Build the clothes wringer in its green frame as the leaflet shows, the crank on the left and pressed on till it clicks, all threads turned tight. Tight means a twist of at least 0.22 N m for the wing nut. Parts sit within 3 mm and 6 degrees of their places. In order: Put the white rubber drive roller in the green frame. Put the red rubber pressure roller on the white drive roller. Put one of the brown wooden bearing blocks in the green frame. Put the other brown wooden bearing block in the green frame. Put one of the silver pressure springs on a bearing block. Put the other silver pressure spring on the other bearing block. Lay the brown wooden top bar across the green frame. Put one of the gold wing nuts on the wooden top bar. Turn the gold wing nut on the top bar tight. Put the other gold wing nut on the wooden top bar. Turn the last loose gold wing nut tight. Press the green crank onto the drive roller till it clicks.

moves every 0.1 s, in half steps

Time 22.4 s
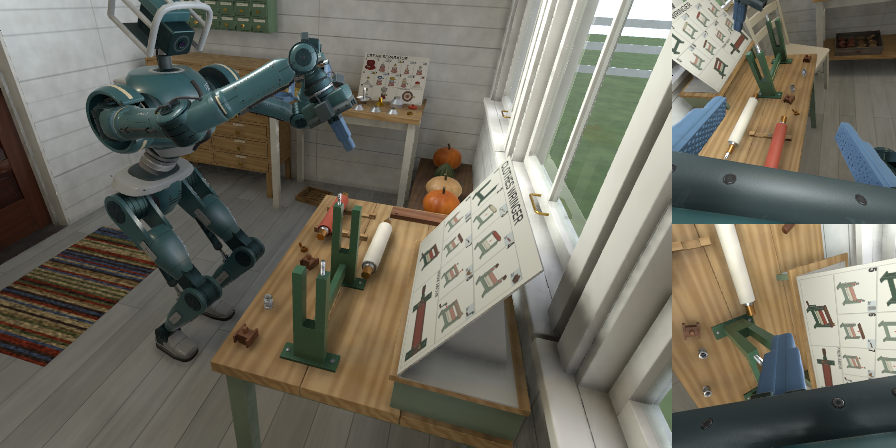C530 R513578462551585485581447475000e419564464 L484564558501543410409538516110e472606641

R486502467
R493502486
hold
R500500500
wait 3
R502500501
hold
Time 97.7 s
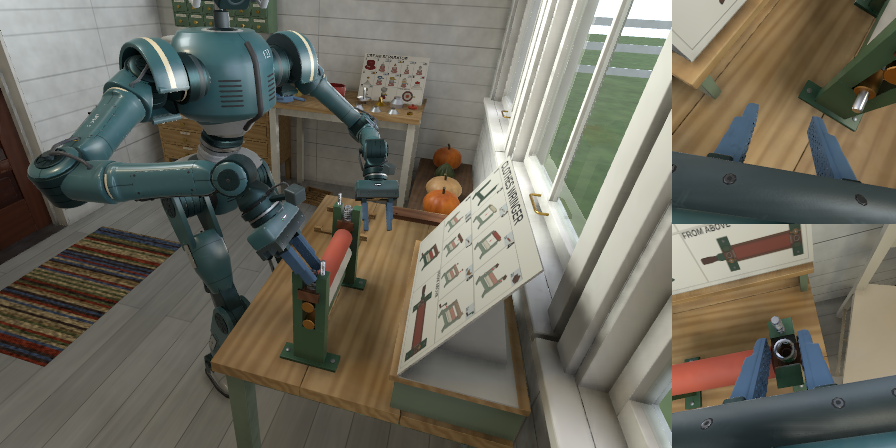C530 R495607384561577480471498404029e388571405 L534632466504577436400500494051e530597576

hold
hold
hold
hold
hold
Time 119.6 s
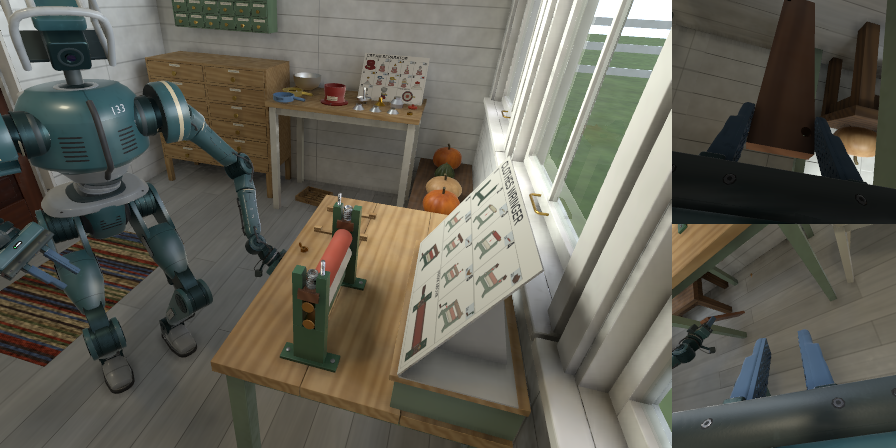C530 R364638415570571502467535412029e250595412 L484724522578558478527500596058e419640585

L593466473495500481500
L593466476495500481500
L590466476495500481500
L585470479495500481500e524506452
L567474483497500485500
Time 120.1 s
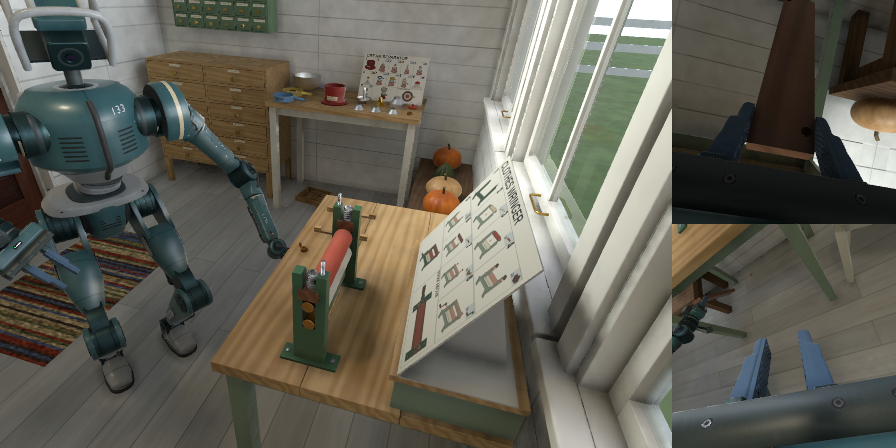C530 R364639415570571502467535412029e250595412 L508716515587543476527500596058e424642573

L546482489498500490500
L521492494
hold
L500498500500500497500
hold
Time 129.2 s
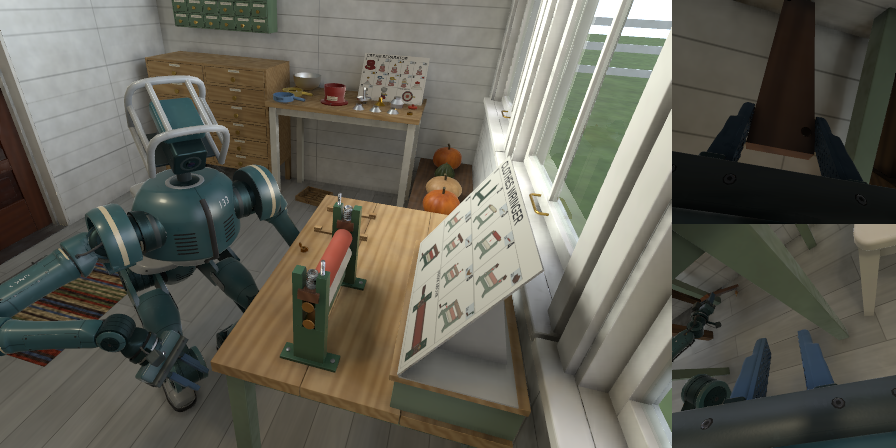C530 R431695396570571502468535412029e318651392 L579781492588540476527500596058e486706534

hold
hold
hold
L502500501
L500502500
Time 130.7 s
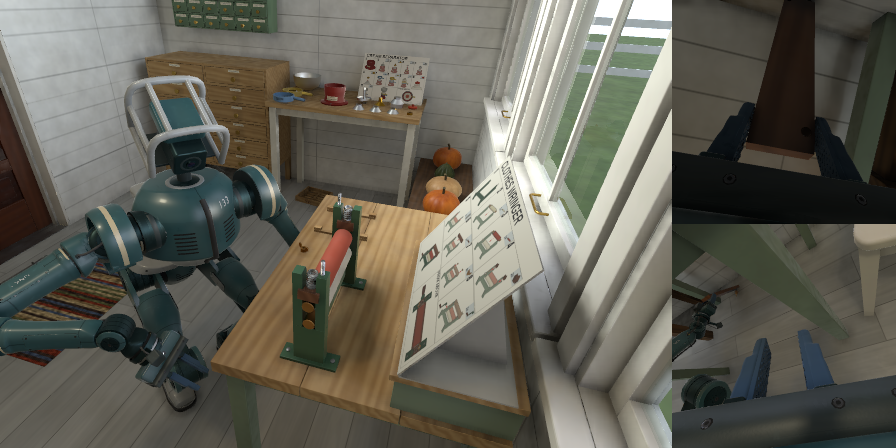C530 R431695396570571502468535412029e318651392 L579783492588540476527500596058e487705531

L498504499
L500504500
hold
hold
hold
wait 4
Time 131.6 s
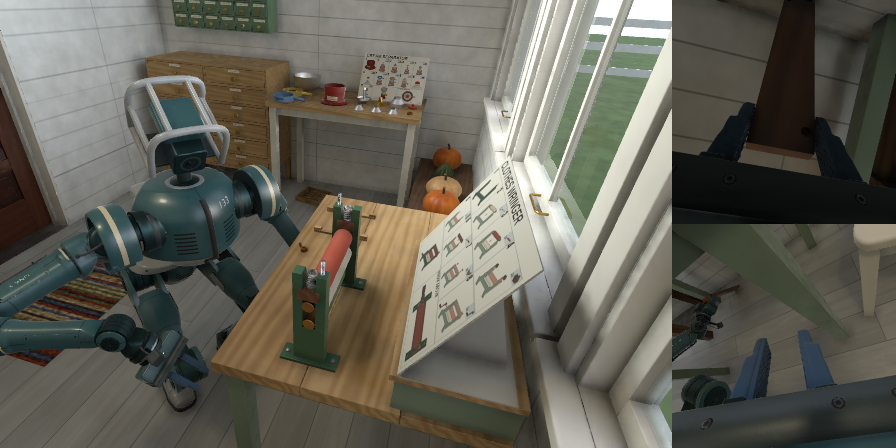C530 R431695396570571502468535412029e318651392 L579784492589539475527500596058e488705529

L487496503500500503500
L481492505502500504500
L475490508502500504500
L475490508502500504500
L468488510501500506500
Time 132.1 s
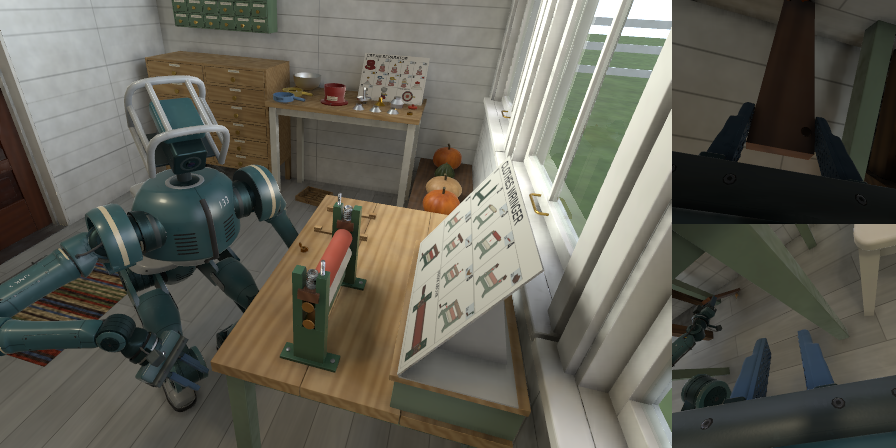C530 R431695396570571502468535412029e318651392 L574782493587543476526500596058e482708539

L460486514502500507500
L450484516504500508500
L445482516504500508500
L443482518502500510500
L443484515502502510500
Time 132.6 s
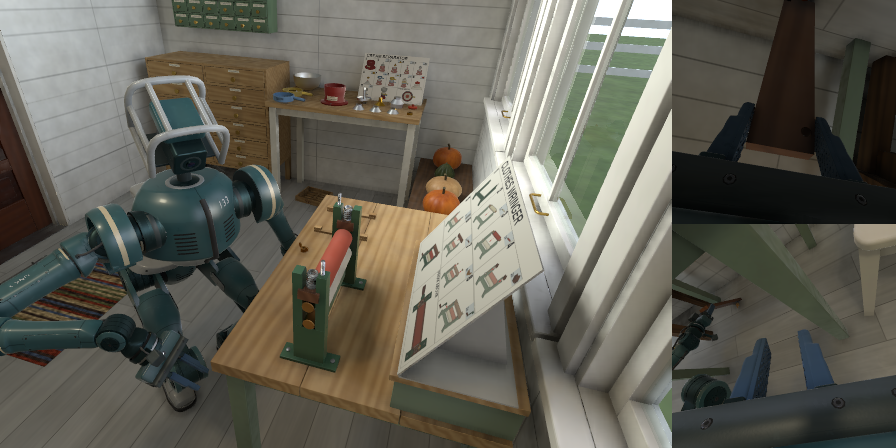C530 R431695396570571502468535412029e318651392 L561779498583552478526499597058e471709554

L442484514502502510500
L442486517502500510500
L443486518502500510500e488480549
L445486516504500511500
L450488513502500510500
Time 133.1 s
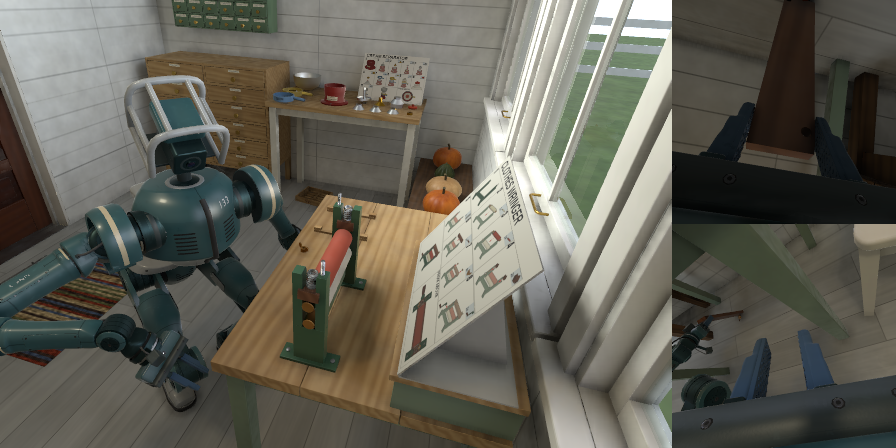C530 R431695396570571502468535412029e318651392 L546775502576561479527499596058e468704568

L461492512502500507500
L481496507500500503500
L494498501
hold
hold
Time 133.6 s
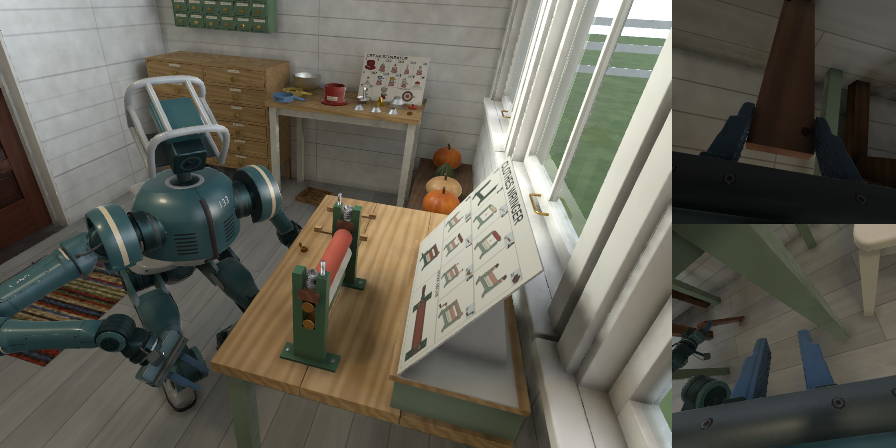C530 R431695396570571502468535412029e318651392 L540774504574564480527499596058e466703571

hold
hold
L502500501
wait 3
B498499500
B492495500
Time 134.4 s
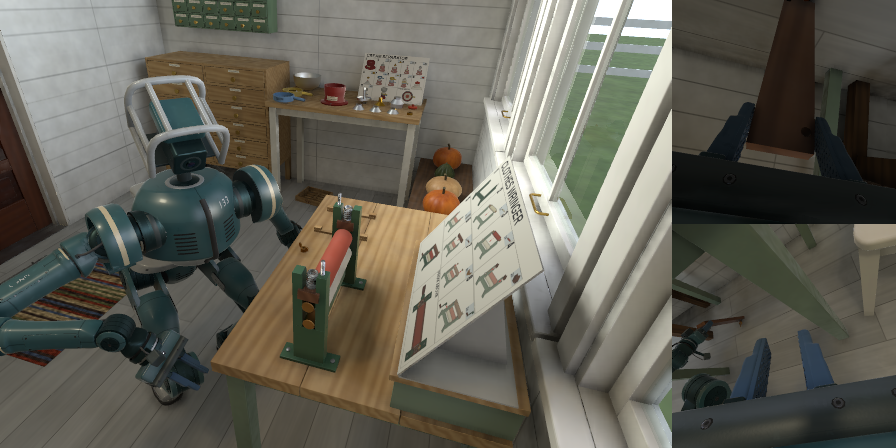C530 R431695396570571502468535412029e317651392 L540775504574564480527499596058e466703571

B483490500
L500498500 B474485500
B466480501
B458475501
B452471501
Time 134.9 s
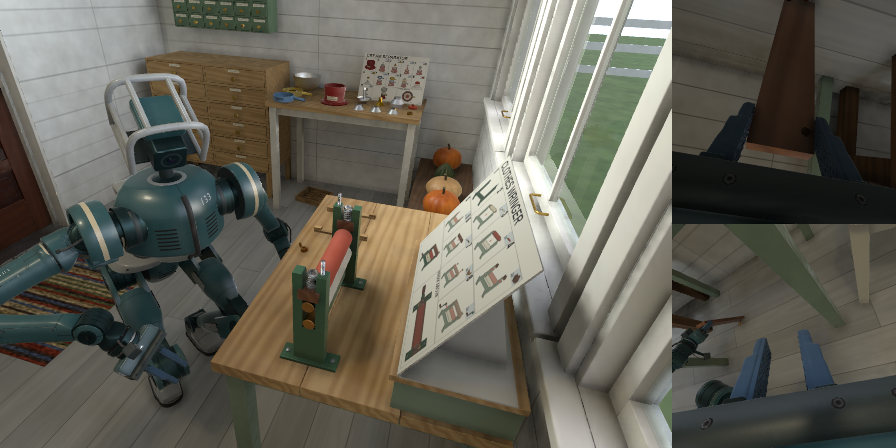C530 R415695401570571502468535412029e301651397 L524775509574564480527499596058e449703576

B447469500
B444467500
B441465500
B441464501
B441464501
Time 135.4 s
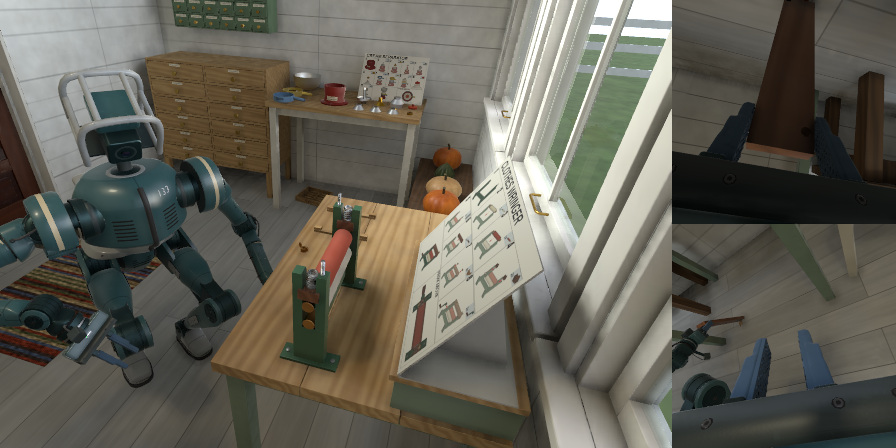C530 R382695411570571502468535412029e268651407 L491775519574564480526499596058e416703586

B443466501
B446468501
B450471501
B455474500
B462478500
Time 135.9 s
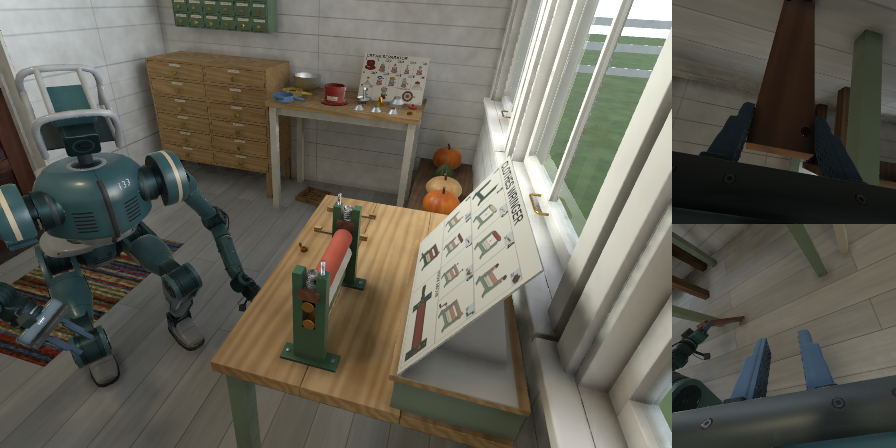C530 R351695420570571503468535412029e237651416 L460774529574564480526499597058e385703595

B471482500
B479487500
B488493500
hold
hold
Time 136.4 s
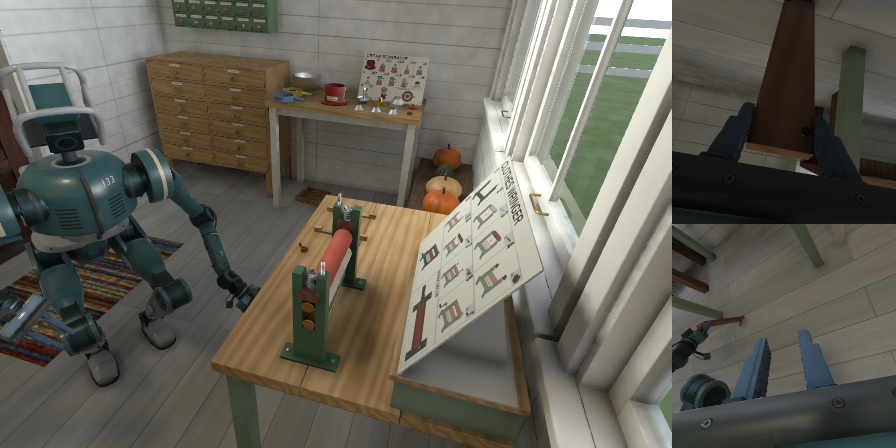C530 R340695423570571503468535412029e226651419 L449774532574564480526499597058e374703599

hold
hold
hold
R500500500500500500540 L503480500
R500500500500500500540 L507460498
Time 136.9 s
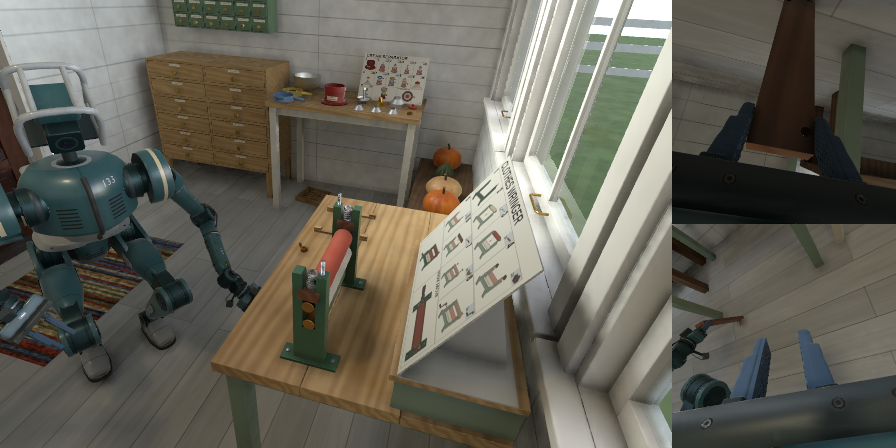C530 R340695423570571503468535412034e227651419 L449772532574564480526499597058e374702599

R500500500500500500540 L510446498
R500500500500500500540 L511440496503504497500
L508434491509516492500
L503434484517528486500e538460532
L498440480524540481500e543454530
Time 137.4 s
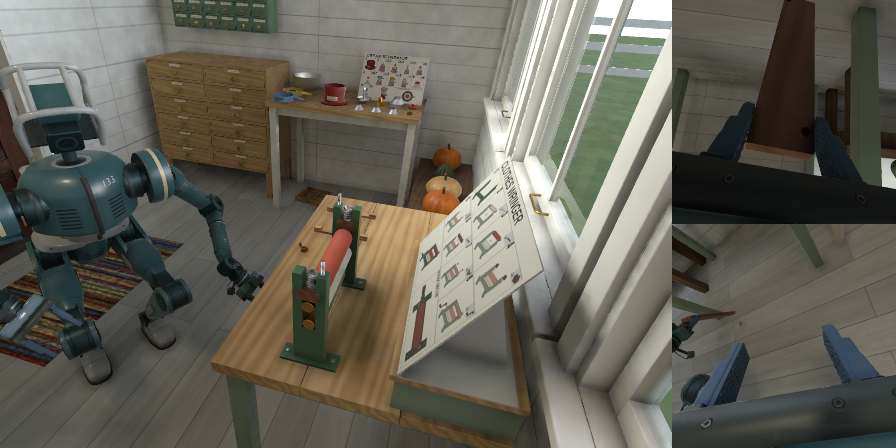C530 R340695423570571503468535412078e227651419 L451756529575561475539489591058e381695606

L498448477526546478500e542452527
L494456476529550477500e543452523
L490460474533554476500
L488462474535556474500
L488462474535556474500
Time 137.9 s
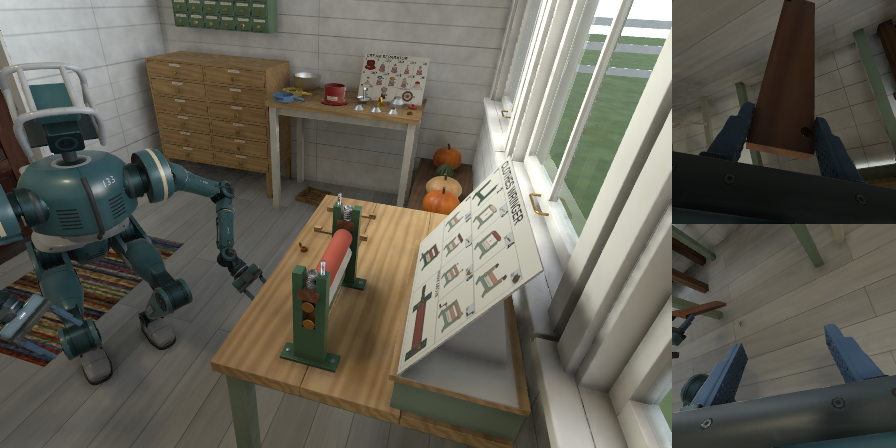C530 R340695423570571503468535412078e227651419 L448746524572555458568458560058e393681612

L489464475533556476500
L489462473532554474500
L488464474533554473500
R502498501500498500500 L485462474531554472500
R514488509496488499500 L483462473530554470500
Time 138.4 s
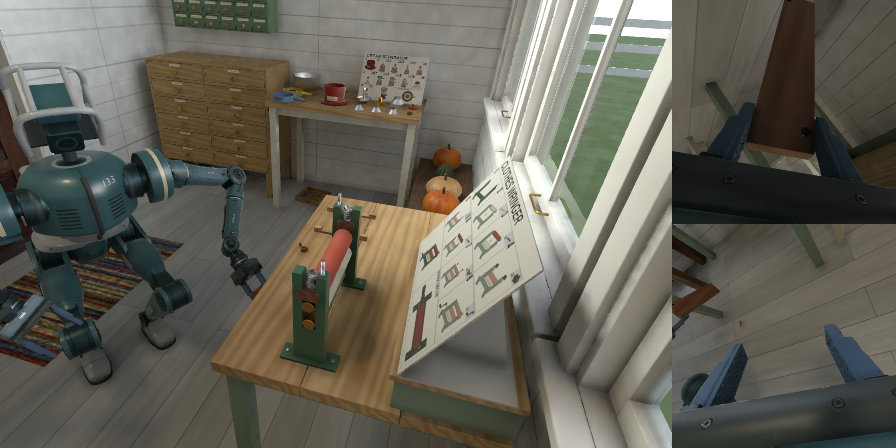C530 R341694423570571504469535411078e227651419 L444736516557555439570428501058e406665612

R527476515491476498500 L483462470528554469500
R542464522488464498500 L483460470525554466500
R552456528484456497500 L482458469522554467500
R558450533483452496500 L480458468521552465500
R558450533483450496500 L478456466518552463500
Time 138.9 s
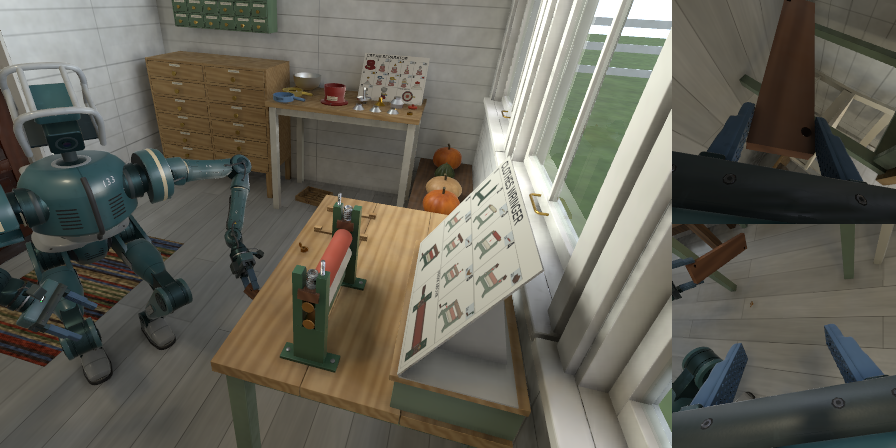C530 R352685429568571518500524403078e241660412 L439726509542555427539417460058e413652610

R558450530481450497500 L477456465514552462500
R558450530481450497500 L475454464509552461500
R557450532484450497500 L475452461506552458500
R554450532484450497500 L474452460503550459500
R554452529483452496500 L472452459499550460500
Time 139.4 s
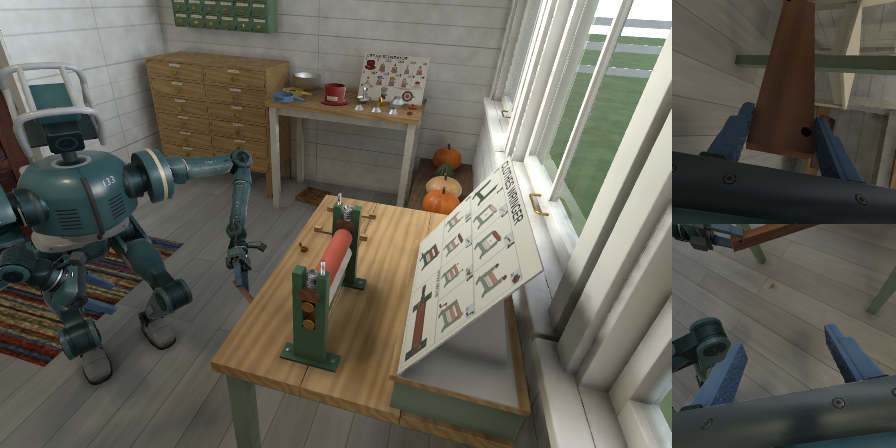C530 R369670438556574537548508413078e269661406 L432713499520548415479417448058e415646609

R551454527484454497500 L469452459495550462500
R540466520488464498500 L469454459494548464500
R527476515491476498500 L471456463491546464500
R515486507494488498500 L472452461488546464500e482564503
L469454462488546464500e484572494
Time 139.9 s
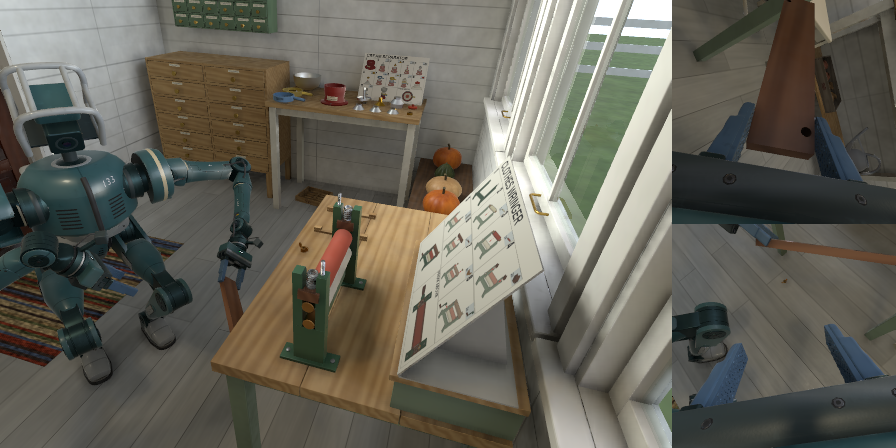C530 R377664442547577543568500427078e286656406 L423701489493540408435429474058e413654609

R500500500500500500500 L466452459487548463500e492572478
L466452459487550463500
R500500500 L465452461487550463500
L467454462487548463500
L465454463488548464500
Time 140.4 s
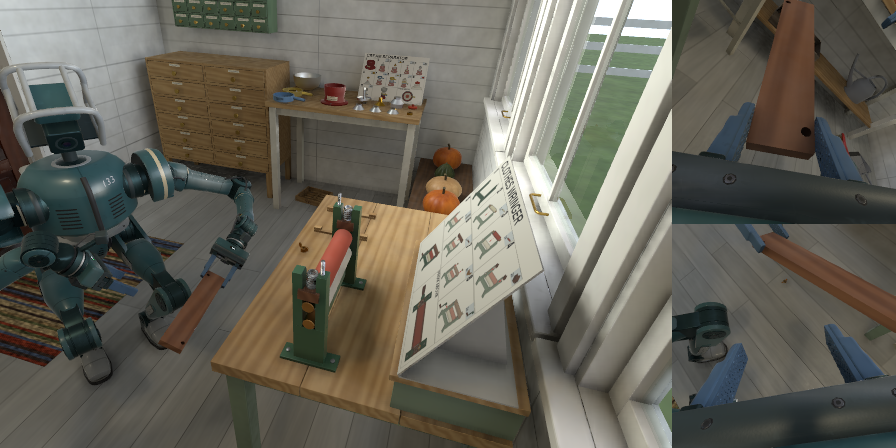C530 R377664442547577543568500427078e286656406 L415690480467537413413452513058e414670600

L467454465488550464500
L468454466488550464500
L467456465488548464500
L468458466487546466500
L472460469486546467500
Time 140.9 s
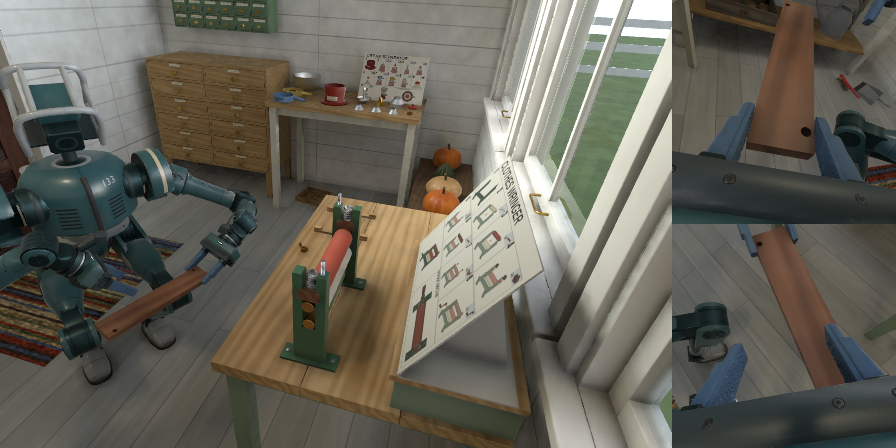C530 R377664442547577543568500427078e286656406 L406678470441545433421487560058e421676579

L478466474489538473500
L484474482493526481500
L492486491495512491500
L497496497497504497500
L500498500
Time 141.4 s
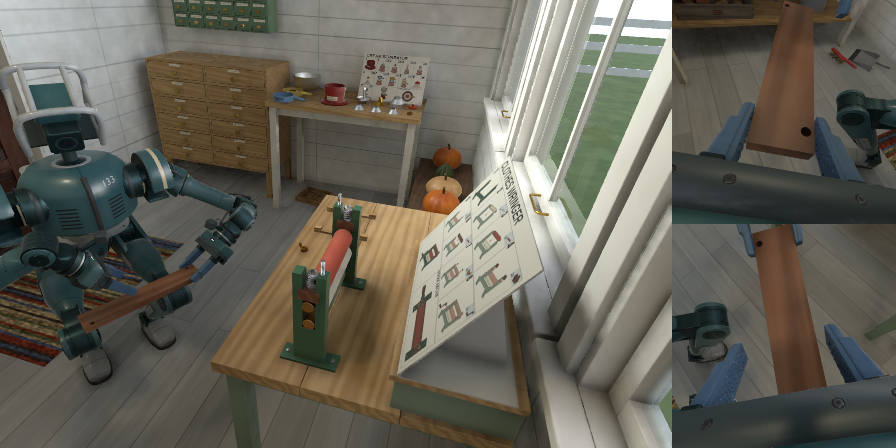C530 R377664442547577543568500427078e286656406 L403674467437550441432500573058e424675567

L500498500
hold
hold
hold
R501500498
L500500500499502502500
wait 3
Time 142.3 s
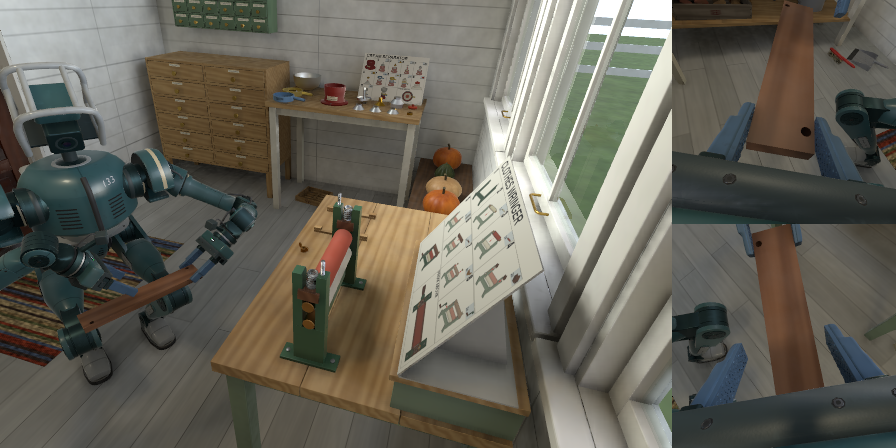C530 R377664442547577543568500427078e287656406 L403674467436550441432500574058e424675567

R508512506
R515526510 L500498500
R521536512501500498500
R521536512
R518532513
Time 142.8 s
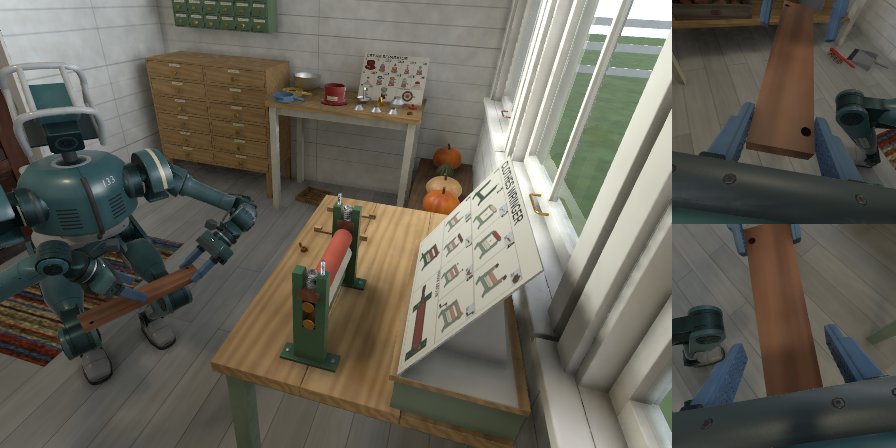C530 R382671444547576544568500427078e288660407 L403674467436550441432500574058e424675567

R514526512
R511522509
R508518506
R505510504
hold
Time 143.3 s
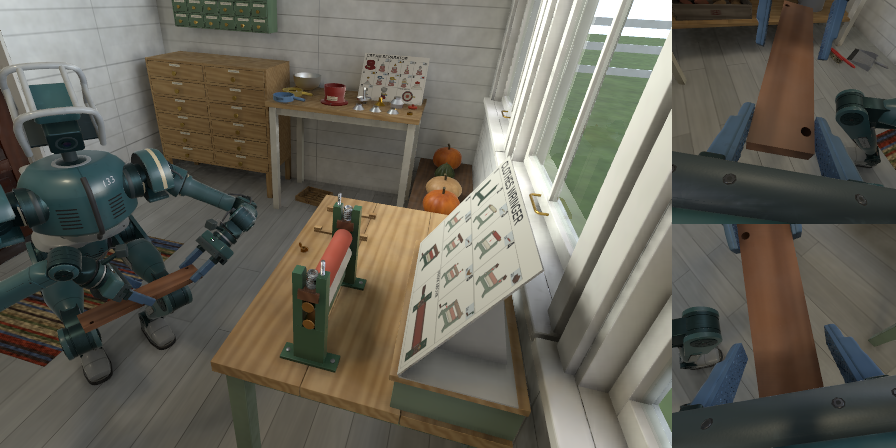C530 R384676446547576544568500427078e290662408 L403674467436550441432500574058e424675567

hold
hold
R499500502498500499460
R500500500498500499460
R500500500500502500460
R500500500500502500460
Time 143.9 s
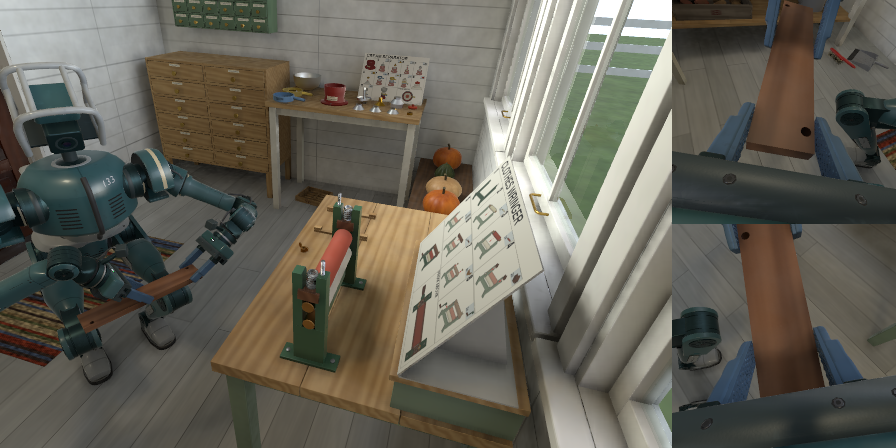C530 R384676446548577543568499426058e290662408 L403674467436550441432500574058e424675567

R500500500500500500460
R500500500500500500490
R500500500500500500490
R500500500500500500490
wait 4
L500500500500500500512
hold
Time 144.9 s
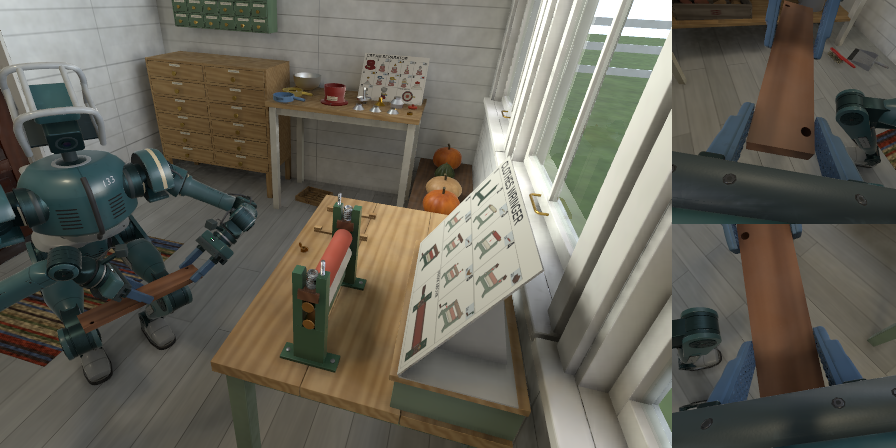C530 R384676446548576543568499426057e290662408 L403674467436550441432500574059e424675567

hold
L500500500
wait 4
L505494507
L516482516
L526474525502498504500
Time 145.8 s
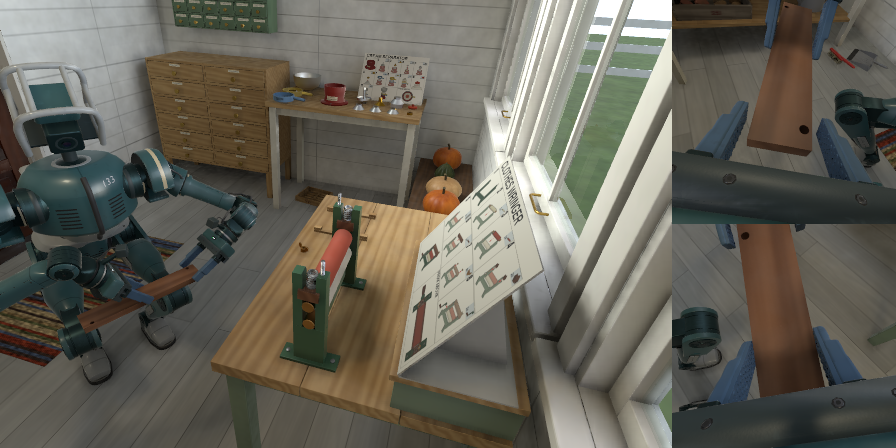C530 R384676446548577543568499426057e290662408 L405672468436550441432500573070e425674568

L531474531505496509500
L528496531511492525500
L521532522521484546500
L517562511529476563500
L522572505531470570500
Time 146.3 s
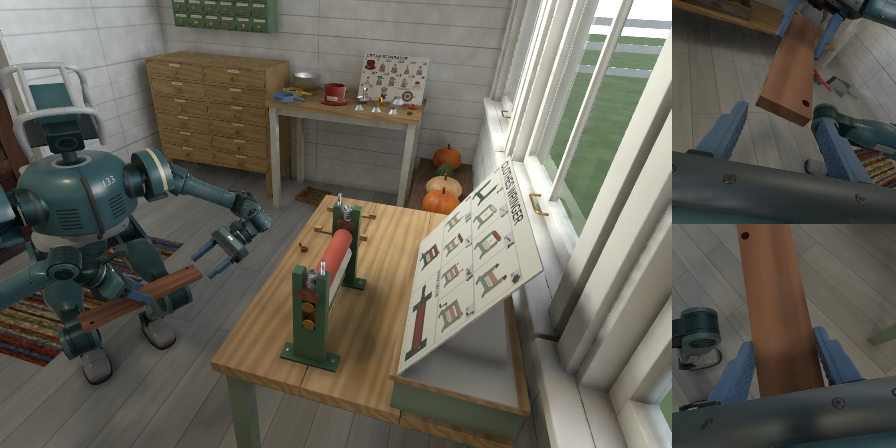C530 R384676446548577543568499426057e290662408 L411676474430538440429468563070e423675574

L530574504531466570500
L537578505530464567500
L543580507529462566500
L549582510529458566500
L555582512527456564500
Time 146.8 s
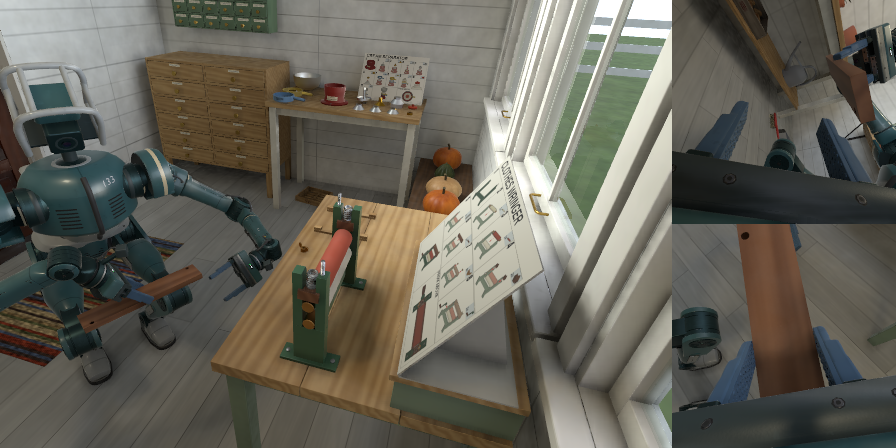C530 R384676446548577543568499426057e290662408 L420694476435516426447420528070e416683581

L558586517523454563500
L562590523521452562500
L564594527520448561500
L563596534517446558500
L560602540515444557500
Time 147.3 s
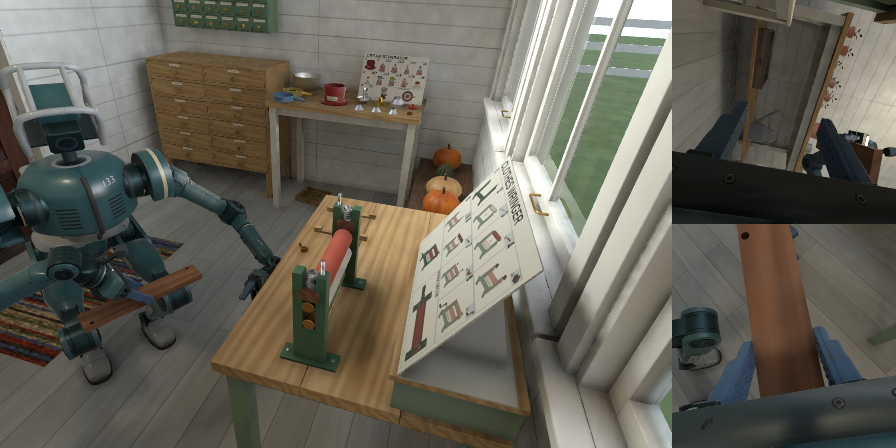C530 R384676446548577543568499426057e290662408 L438720482472505404502400494070e406691587

L560608547515442557500
L552612553514440556500
L543614561513442553500
L530616567515444551500
L519618571514446548500
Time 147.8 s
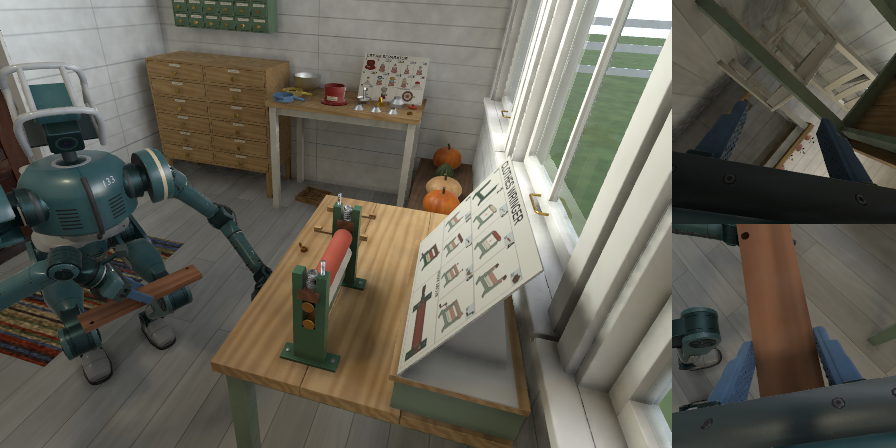C530 R384676446548577543568499426057e290662408 L451750497519517403553416496070e393698591

L505618575514446546500
L493614580515450544500
L481610583517454542500
L470606579515456541500
L463602579515458541500
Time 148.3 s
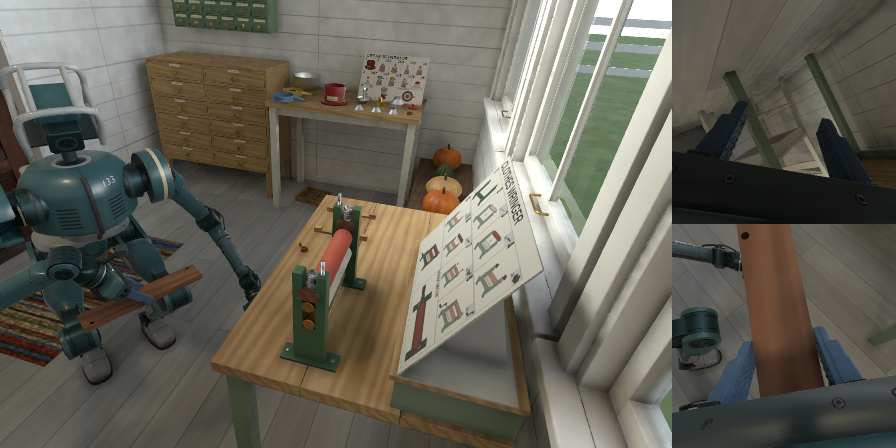C530 R384676446548577543568499426057e290662408 L448779518547544423580442516070e380704593

L456592575513462537500
L448580569512468533500
L442572566512472533500
L442568564513472531500
L439566561511472530500
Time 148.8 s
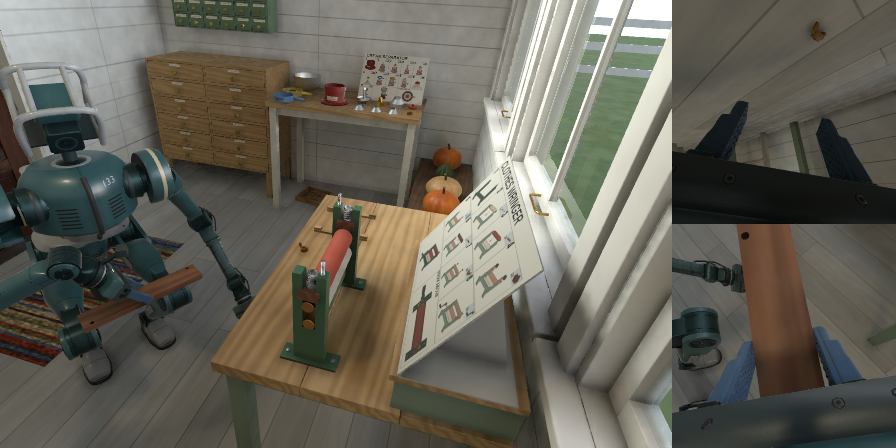C530 R384676446548577543568499426057e290662408 L435801537549567445587466536070e371705596

L437564560510472529500
L438554555508476528500
L438544547508478525500
L440534541506480524500
L438532540506480524500
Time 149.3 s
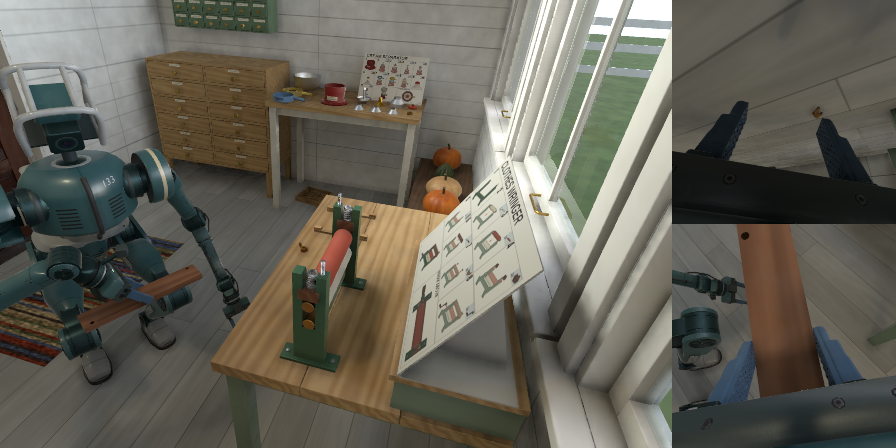C530 R384676446548577543568499426057e290662408 L420813549543581460583482552070e365705597

L440530538505482522500
L437532538505482522500
L437530538506482521500
L437530538506482521500
L442528535506482521500
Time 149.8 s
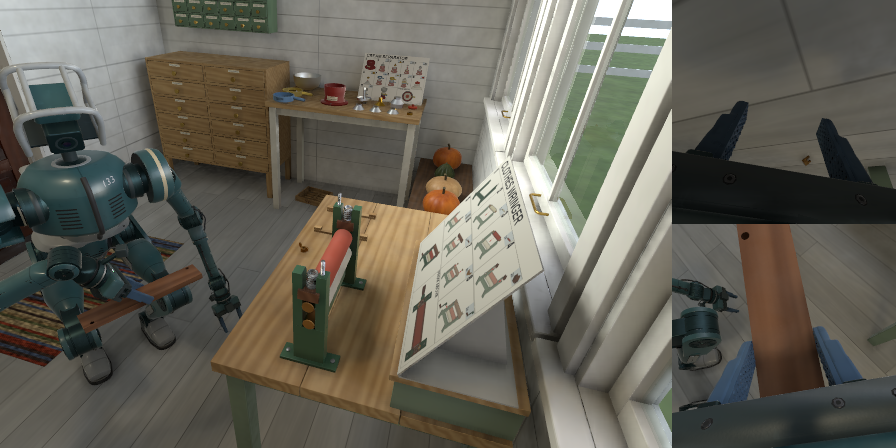C530 R384676446548577543568499426057e290662408 L402822561530591472575495566070e361705599

L453522528504486517500
L469514518502492510500
L485506508501496506500
hold
hold
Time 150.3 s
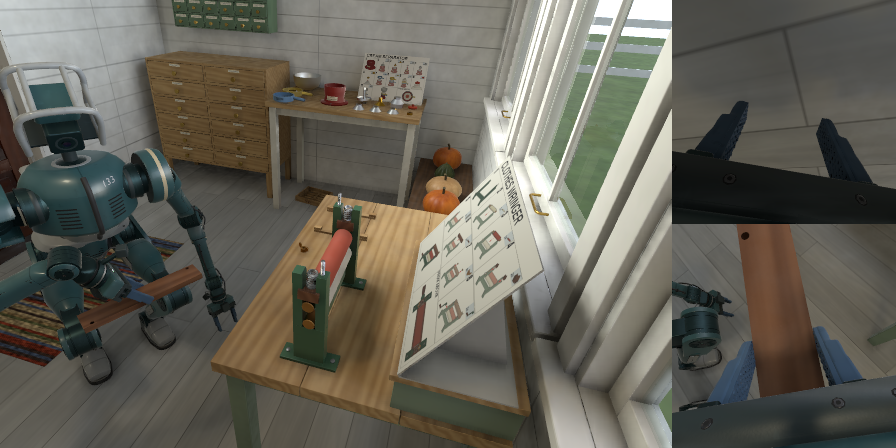C530 R384676446548577543568499426057e290662408 L395825566524594476570500572070e361705599

L500500500
B500501499
B499503496
B497506492
B495509487
R500498500 B494512483
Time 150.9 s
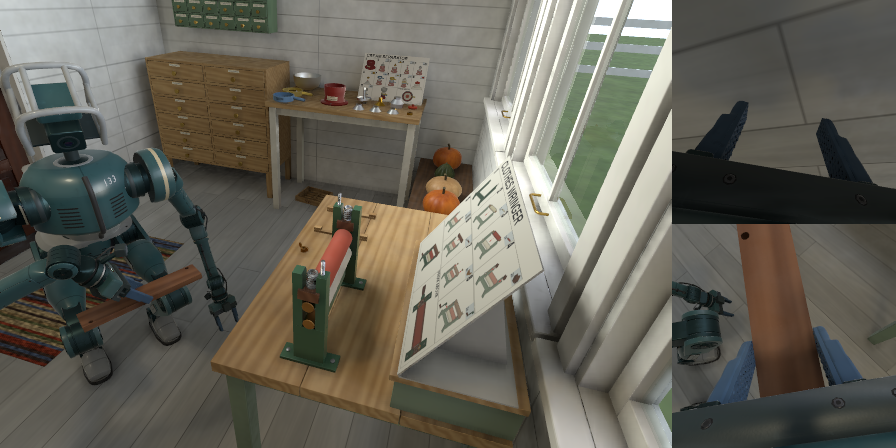C530 R383676447549577542566499425057e288662411 L397825566524594475571500570070e364704600

B492514479
B490517475
B489520470
B488523466
B487525463
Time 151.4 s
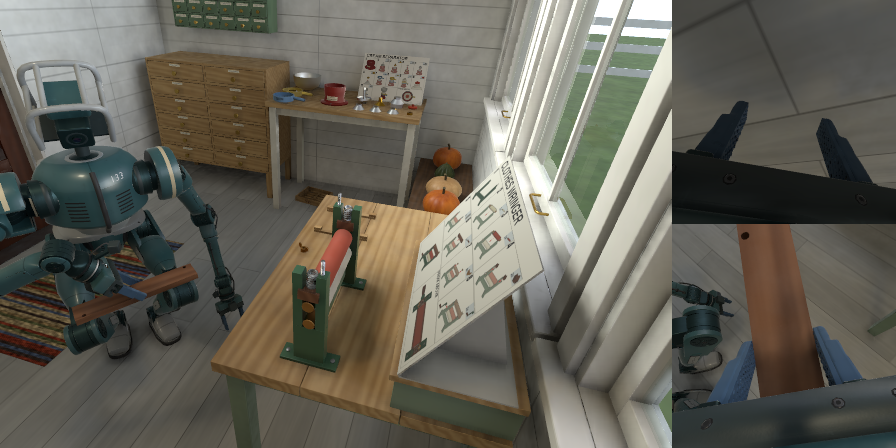C530 R378676450553577537558499419057e280662424 L404825567521594473578500563070e374704604

B485528460
B484530456
B484532453
B483534451
B482536448
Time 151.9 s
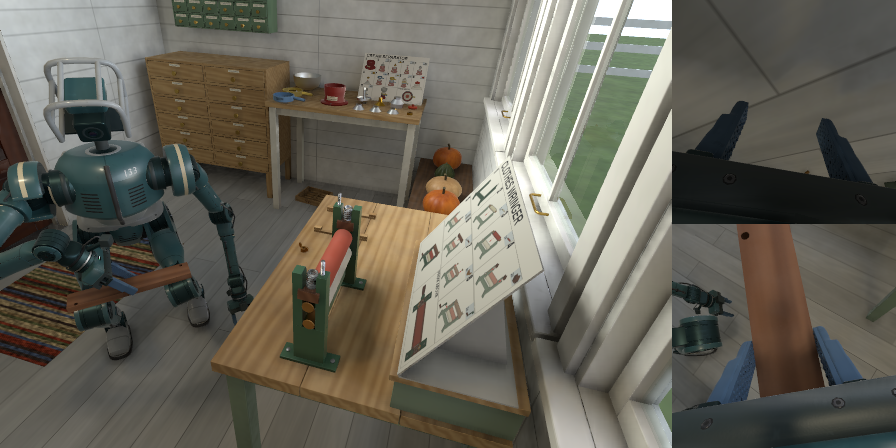C530 R371676456558577528544499410057e270662446 L416825567516594470587500549070e393704609

B481538446
B480539444
B480540442
B480541441
B480541440
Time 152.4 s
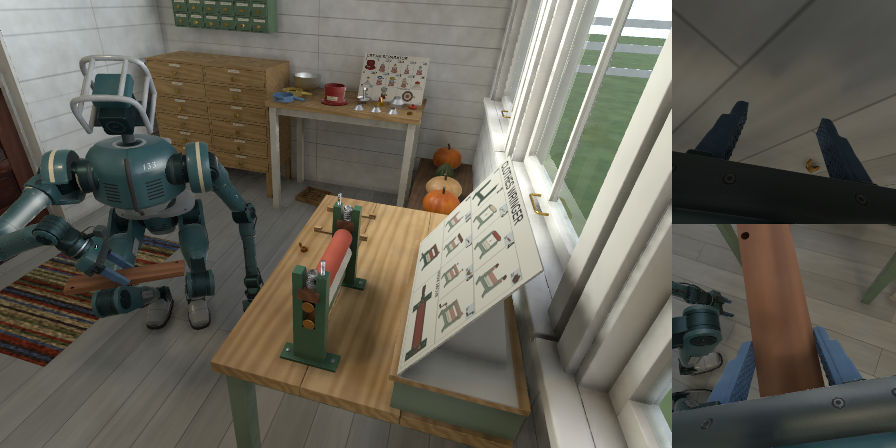C530 R364676465563577515524499403057e263662476 L431825565510594467595500530070e417704610

B479541440
B479542439
B479542440
B479542440
B479541440
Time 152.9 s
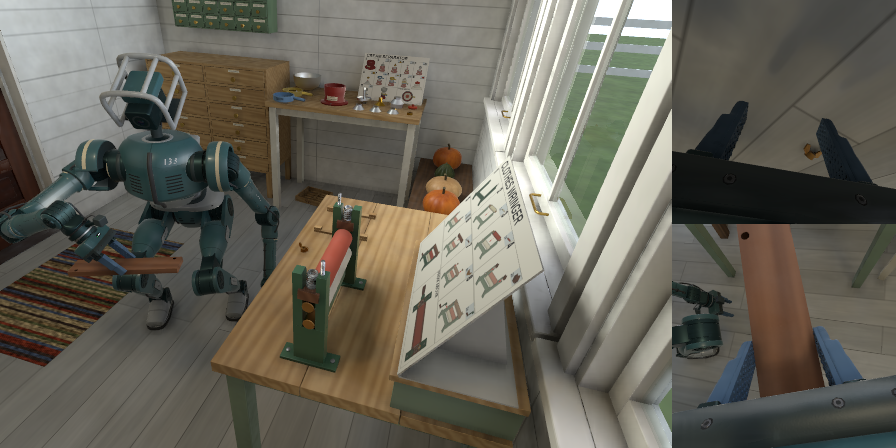C530 R358676477564577501502499400057e263662510 L446825559502594466600500508070e442704606

B479541441
B480540443
B481538444
B482537446
B482535449
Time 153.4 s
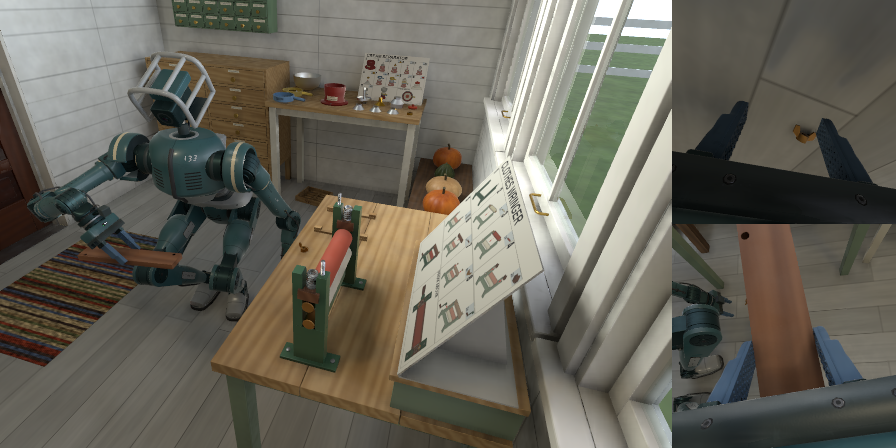C530 R355676488563577487481499402057e269662541 L458825550495594466599500487070e465704598

B482534451
B483532454
B485529457
B486527460
B487525464
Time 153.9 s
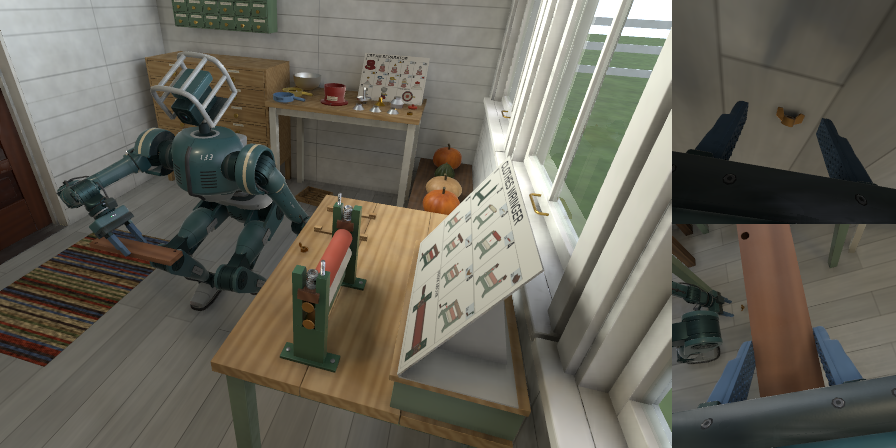C530 R355676497560577478467499406057e278662564 L466825543490594467596500472070e481704587

B488522468
B490519471
L500500500 B491517475
B492514479
B494511484
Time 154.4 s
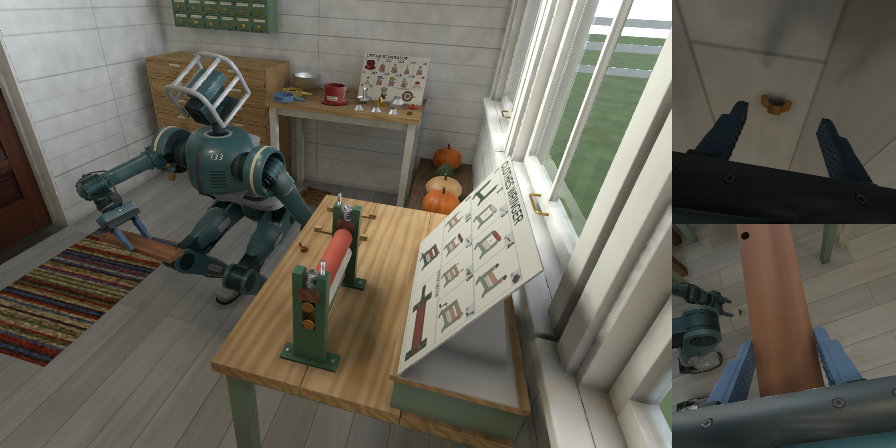C530 R356676503557577471456499410057e286662577 L471825536486594469592500461070e490704580

B496508488
B497505493
hold
hold
hold
